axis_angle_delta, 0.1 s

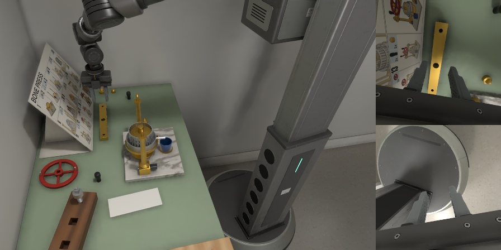R 83 -172 523, 3 23 -97, 47 -86 -19, 40. L 361 644 867, 0 0 -100, -24 -97 0, 40. Base. Camera -632 714 1572, 67 -33 -66, -39 -92 6

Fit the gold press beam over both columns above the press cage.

right position: 0.0 0.0 0.0
left position: -1.0 0.2 -1.4; rotation: -0.01 0.00 1.00 1.5
base: 0.0 0.0 0.0
